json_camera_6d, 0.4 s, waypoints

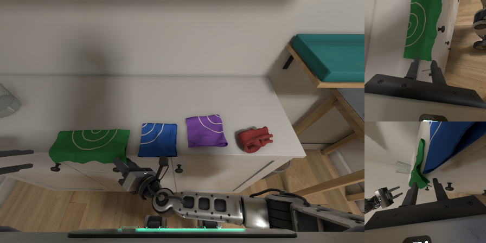R -204 138 515, -76 -39 52, 45 26 85, 39. L -460 112 444, 43 5 90, -2 100 -5, 30. Base. Head 0 54. Camera 1286, 0 -58 -81
{"right": {"position": [-0.204, 0.138, 0.515], "rotation": [0.472, -0.881, 0.025, 0.447, 0.263, 0.855], "gripper": 0.039}, "left": {"position": [-0.460, 0.112, 0.444], "rotation": [0.901, -0.002, -0.433, -0.020, 0.999, -0.046], "gripper": 0.030}, "base": [0.000, 0.000, 0.000], "head": [0.000, 0.948]}

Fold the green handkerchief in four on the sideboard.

{"right": {"position": [-0.205, 0.137, 0.513], "rotation": [0.472, -0.881, 0.030, 0.447, 0.269, 0.853], "gripper": 0.024}, "left": {"position": [-0.460, 0.111, 0.445], "rotation": [0.903, -0.001, -0.430, -0.022, 0.999, -0.048], "gripper": 0.030}, "base": [0.000, 0.000, 0.000], "head": [0.011, 0.937]}
